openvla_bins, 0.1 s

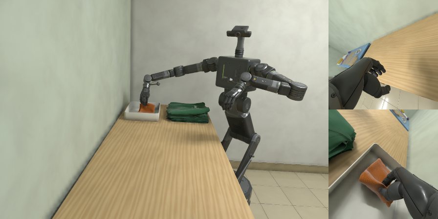R -158 -48 2157, -9 93 36, -5 36 -93, 4, tips 15 41 123, 16 61 126, 4 60 126, -13 53 122, -27 54 109. L 399 -8 1554, -15 97 20, 77 -1 64, 40, tips 14 -19 124, 21 -74 125, 4 -75 125, -13 -75 122, -28 -77 110. Base. Camera 678, 5 -96 -29

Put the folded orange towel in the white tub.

128 132 134 130 129 126 0 128 128 128 128 128 128 128 128 128 128 128 128 128 128 128 128 128 128 128 128 128 107 128 128 128 128 128 128 128 128 128 128 128 128 128 128 128 128 128 128
